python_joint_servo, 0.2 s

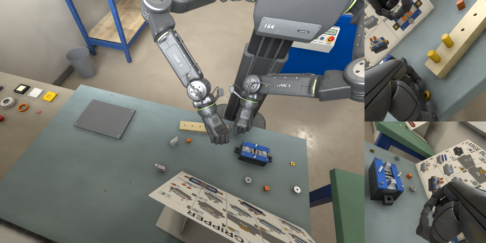R joints 94 50 -126 106 39 -11 52, 526 -133 80, 13 18 -97, 69 69 22, 0, tips 15 34 90, 17 43 91, 6 36 58, -9 35 51, -18 34 47. L joints 80 0 -123 102 35 -77 122, 408 -76 -3, 0 0 -100, -100 4 0, 14, tips 14 -21 91, 14 -58 91, 5 -37 62, -8 -34 56, -18 -33 50. Torso joints 786. Base. Camera 855 -162 677, -52 -17 -84, -30 95 -1
right.servo_j([1.632, 0.867, -2.200, 1.842, 0.674, -0.191, 0.913])
right.gripper.move(0.000)
right.move_thumb(0.015, 0.034, 0.090)
right.move_index(0.017, 0.043, 0.091)
right.move_middle(0.006, 0.036, 0.058)
right.move_ring(-0.009, 0.035, 0.051)
right.move_little(-0.018, 0.034, 0.047)
left.servo_j([1.388, -0.005, -2.149, 1.777, 0.603, -1.348, 2.125])
left.gripper.move(0.014)
left.move_thumb(0.014, -0.021, 0.091)
left.move_index(0.014, -0.058, 0.091)
left.move_middle(0.005, -0.037, 0.062)
left.move_ring(-0.008, -0.034, 0.056)
left.move_little(-0.018, -0.033, 0.050)
torso.move(0.786)
base.move(0.000, 0.000, 0.000)

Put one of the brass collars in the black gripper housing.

right.servo_j([1.632, 0.867, -2.201, 1.841, 0.675, -0.190, 0.913])
right.move_thumb(0.014, 0.035, 0.089)
right.move_index(0.016, 0.042, 0.090)
right.move_middle(0.005, 0.036, 0.058)
left.servo_j([1.386, -0.006, -2.150, 1.774, 0.603, -1.347, 2.125])
left.gripper.move(0.010)
left.move_thumb(0.015, -0.026, 0.091)
left.move_index(0.015, -0.054, 0.092)
left.move_little(-0.017, -0.033, 0.049)
